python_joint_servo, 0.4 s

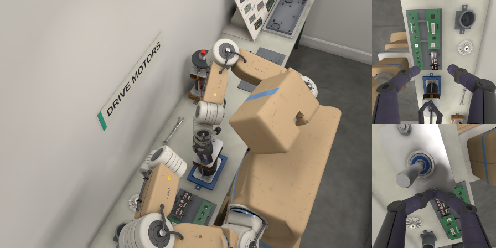R joints 115 -4 -103 112 -67 17 50, 273 -35 184, 0 0 -100, -92 40 0, 0, tips 0 -7 143, 0 7 145. L joints 144 31 -112 127 -69 39 5, 296 218 316, 0 0 -100, 100 1 0, 46, tips 0 31 146, 0 -31 146. Torso joints 489. Base. Camera 3 551 1388, 28 -48 -83, -89 -45 -4
right.servo_j([2.011, -0.077, -1.800, 1.949, -1.174, 0.293, 0.877])
right.gripper.move(0.000)
right.move_thumb(0.000, -0.007, 0.143)
right.move_index(0.000, 0.007, 0.145)
left.servo_j([2.512, 0.549, -1.955, 2.209, -1.200, 0.689, 0.081])
left.gripper.move(0.046)
left.move_thumb(0.000, 0.031, 0.146)
left.move_index(0.000, -0.031, 0.146)
torso.move(0.489)
base.move(0.000, 0.000, 0.000)

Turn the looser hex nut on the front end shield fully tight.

right.servo_j([2.006, -0.078, -1.805, 1.946, -1.174, 0.288, 0.881])
right.gripper.move(0.020)
right.move_thumb(0.000, -0.020, 0.146)
right.move_index(0.000, 0.020, 0.146)
left.servo_j([2.512, 0.549, -1.955, 2.208, -1.200, 0.689, 0.080])
